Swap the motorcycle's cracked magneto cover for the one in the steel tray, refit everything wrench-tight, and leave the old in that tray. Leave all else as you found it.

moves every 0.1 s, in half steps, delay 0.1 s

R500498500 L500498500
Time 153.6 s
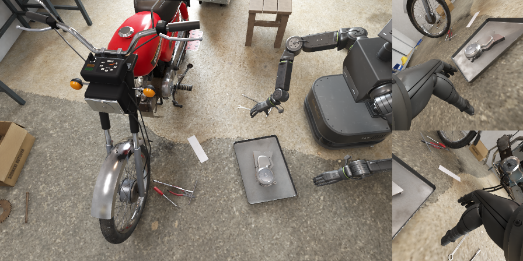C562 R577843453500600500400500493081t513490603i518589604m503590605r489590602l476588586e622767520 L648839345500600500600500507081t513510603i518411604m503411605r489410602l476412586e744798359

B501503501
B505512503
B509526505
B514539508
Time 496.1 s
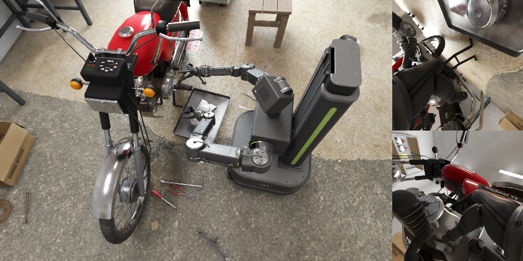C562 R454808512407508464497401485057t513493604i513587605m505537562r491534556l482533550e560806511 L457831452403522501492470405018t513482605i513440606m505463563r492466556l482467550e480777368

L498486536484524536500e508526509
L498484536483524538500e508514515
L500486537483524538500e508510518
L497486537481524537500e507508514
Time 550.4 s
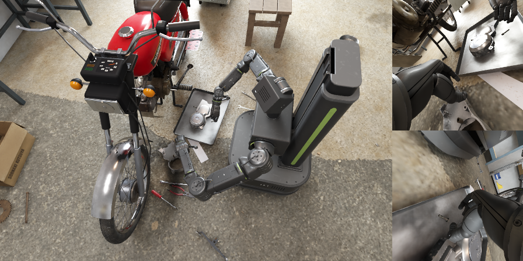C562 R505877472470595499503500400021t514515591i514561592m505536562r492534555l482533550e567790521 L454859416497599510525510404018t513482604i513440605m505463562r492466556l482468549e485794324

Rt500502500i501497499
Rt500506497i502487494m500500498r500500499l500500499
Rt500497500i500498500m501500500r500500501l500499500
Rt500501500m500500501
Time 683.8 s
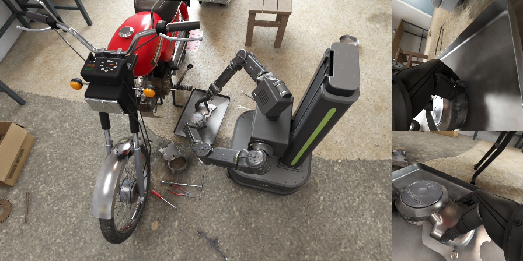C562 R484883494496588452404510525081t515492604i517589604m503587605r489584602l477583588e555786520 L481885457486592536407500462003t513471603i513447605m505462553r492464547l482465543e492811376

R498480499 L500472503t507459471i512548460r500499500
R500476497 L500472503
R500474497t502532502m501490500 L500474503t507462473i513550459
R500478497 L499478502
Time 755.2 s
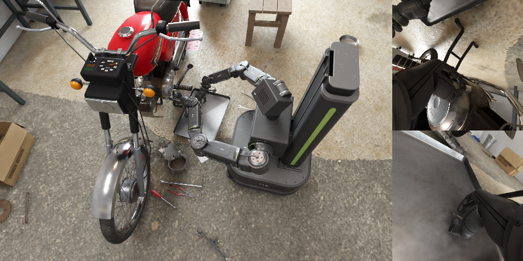C562 R483889510509599488419501442009t515524590i515555591m505536562r492533556l482533550e555805513 L436820477402496521487435425003t509472602i518451603m505462567r492466560l482467553e485791380

Lt502492498i500508498
Lt501487497i502512497
Lt498489497i502511497
hold
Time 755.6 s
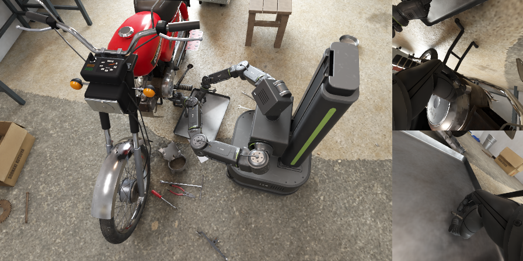C562 R483889510509599488419501442009t515524590i515555591m505536562r492533556l482533550e555805513 L436820477402496521487435425000t514470602i514454602m505462567r492466560l482467553e485791380

Lt499489497
Li501509496
Lt501491498
Lt501492498i502508497
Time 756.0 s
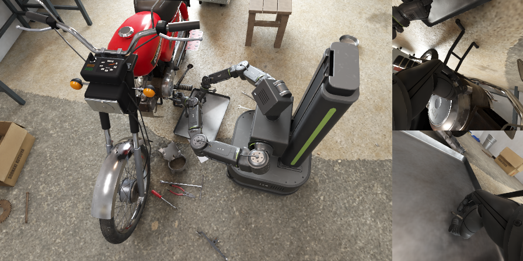C562 R483889510509599488419501442009t515524590i515555591m505536562r492533556l482533550e555805513 L437821477402496521487435425000t511465601i515457602m505462567r492466560l482467553e485791380

hold
hold
Lt501492498i500508497
Lt495500500i502500500
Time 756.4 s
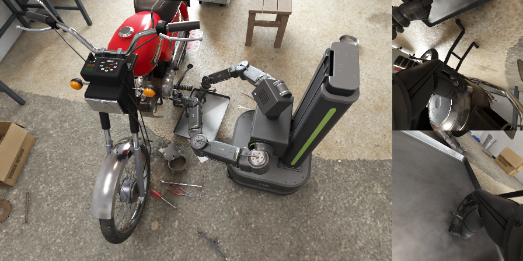C562 R483889510509599488419501442009t515524590i515555591m505536562r492533556l482533550e555805513 L437820477402496521487436425000t512465602i518458602m505462567r492466560l482467553e485791380

Lt492502500i504498500
Lt492503500i505497500
Lt495505501i503496501
Lt502508501i497494501
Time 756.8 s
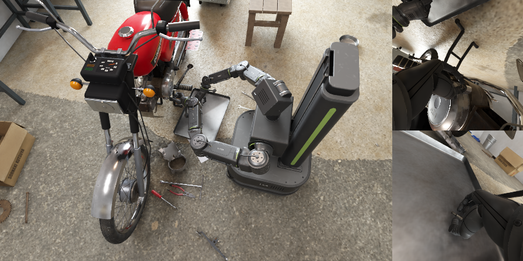C562 R483889510509599488419501442009t515524590i515555591m505536562r492533556l482533550e555805513 L436821477402496521487435425000t505465602i523456602m505462567r492466560l482467553e485791380

Lt507508500i492494500
Lt510506500i491496500
L501498498t507500499i494500499
Lt504494499i498506499
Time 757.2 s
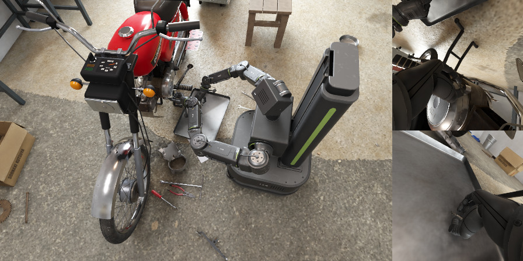C562 R483889510509599488419501442009t515524590i515555591m505536562r492533556l482533550e555805513 L436820477402496521487435425004t513473602i515450603m505462567r492466560l482467553e485791380

Lt501489498i501511497
Lt501488498i502512497
Lt498490497
Lt498489497
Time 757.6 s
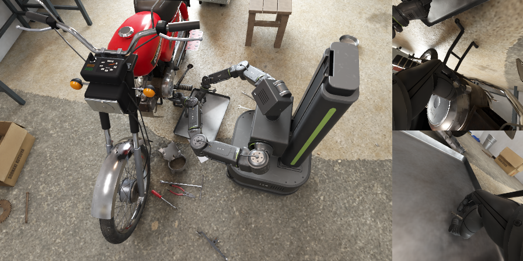C562 R483889510509599488419501442009t515524590i515555591m505536562r492533556l482533550e555805513 L436820477402496521487435425000t514469603i514454603m505462567r492466560l482467553e485791380

Lt499489496i502510495
hold
Lt501491497i502508497
hold
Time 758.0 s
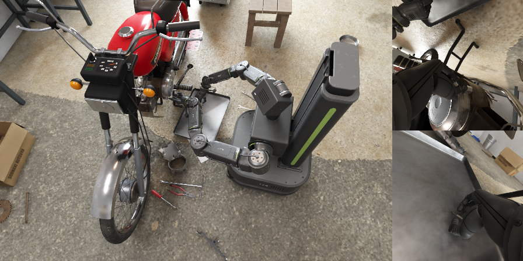C562 R483889510509599488419501442009t515524590i515555591m505536562r492533556l482533550e555805513 L437820477402496521487436425000t511465601i515456602m505462567r492466560l482467553e485791380

Lt501492498
Lt501492498i501508497
L494498498
Lt494501500i504500500
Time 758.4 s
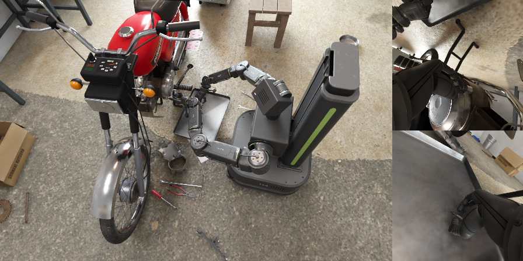C562 R483889510509599488419501442009t515524590i515555591m505536562r492533556l482533550e555805513 L437820477402496521487436425000t511464602i518458602m505462567r492466560l482467553e485791380

Lt492503500i506498500
Lt492504500i504497500
Lt498508501i500494500
Lt506508501i494494500
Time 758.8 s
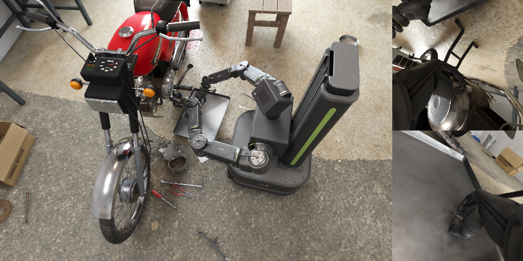C562 R483889510509599488419501442009t515524590i515555591m505536562r492533556l482533550e555805513 L436821477402496521487435425000t504466602i523456602m505462567r492466560l482467553e485791379

Lt510507500i491495500
Lt509502500i493498500
Lt505496499i497504499
Lt501490498i500509498
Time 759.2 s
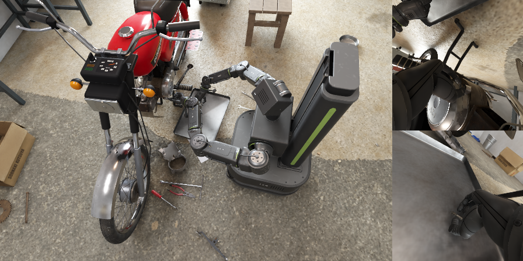C562 R483889510509599488419501442009t515524590i515555591m505536562r492533556l482533550e555805513 L436820477402496521487435425004t513473602i515450602m505462567r492466560l482467553e485791380

Lt500488497i501512497
Lt498490497i502511497
Lt498490497
Lt498490497i502509496
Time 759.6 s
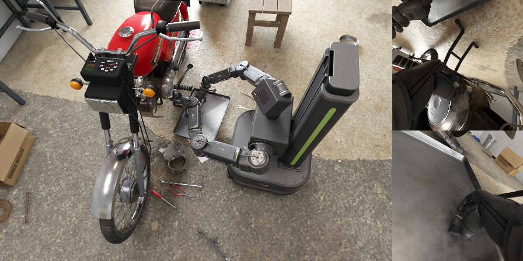C562 R483889510509599488419501442009t515524590i515555591m505536562r492533556l482533550e555805513 L437821477402496521487435425000t513468602i515456602m505462567r492466560l482467553e485791380

hold
Lt500492498
Li502508497
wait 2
Lt500492498i499508497
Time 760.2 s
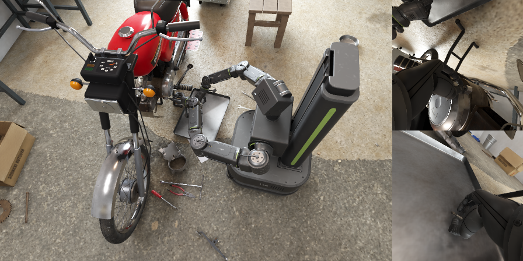C562 R483889510509599488419501442009t515524590i515555591m505536562r492533556l482533550e555805513 L437820477402496521487436425000t512464602i518457602m505462567r492466560l482467553e485791379

Lt500496499i500505498
Lt496499500i502501499
Lt491502500i505498500
Lt491503500
Lt495506500i502496500
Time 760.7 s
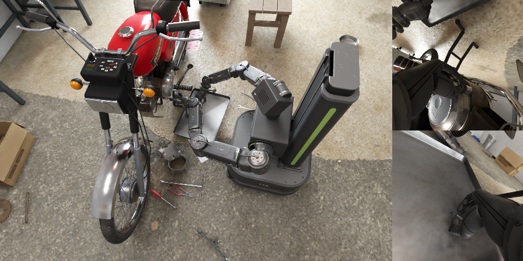C562 R483889510509599488419501442009t515524590i515555591m505536562r492533556l482533550e555805513 L437821476402496521487435425000t510464602i521457602m505462567r492466560l482467553e485791379

Lt502508501i498495500
Lt505507501i494494500
Lt501500500i500499500
Lt500499501i499500502m500501499r500500499
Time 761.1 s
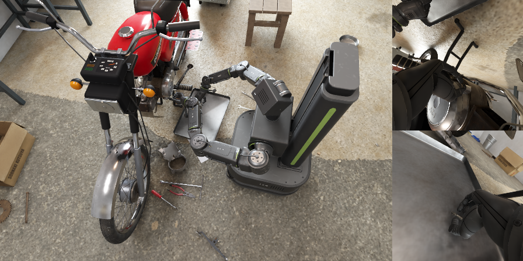C562 R483889510509599488419501442009t515524590i515555591m505536562r492533556l482533550e555805513 L436820477402496521487435425002t508471603i519451602m505462567r492466560l482467553e485791380

Lt504501502i495498503m500502496r500500497l500500498
Lr500500496l501500497
Li494495500
L500498500t502503500i497497500
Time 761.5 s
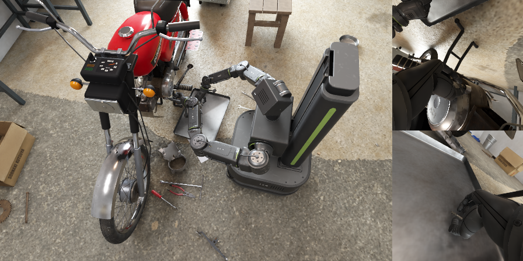C562 R483889510509599488419501442009t515524590i515555591m505536562r492533556l482533550e555805513 L436820477402496521487435425003t511472604i516449605m505463564r492466557l482467552e485791380

hold
Le503510500
L498498499
L497498500
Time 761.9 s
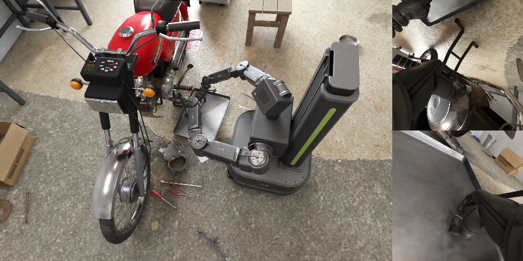C562 R483889510509599488419501442009t515524590i515555591m505536562r492533556l482533550e555805513 L436820477402496521487435425007t512474604i513446605m505464563r492466556l483467550e485791380

Le504510501
hold
L498498499
L498498499
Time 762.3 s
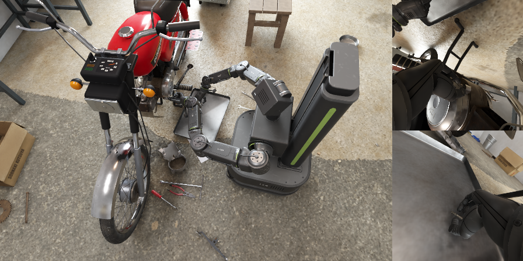C562 R483889510509599488419501442009t515524590i515555591m505536562r492533556l482533550e555805513 L436820477402496521487435425007t512475604i513446605m505464563r492466556l483467550e486793380

hold
L498498499
hold
L497498500
hold
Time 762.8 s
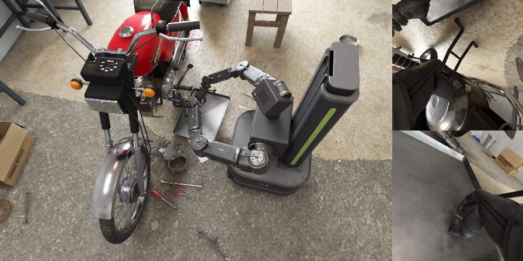C562 R483889510509599488419501442009t515524590i515555591m505536562r492533556l482533550e555805513 L435820477402496521487435425007t512475604i513446605m505464563r492466556l483467550e486793380

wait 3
L501498498
L504498498
hold
L504498498
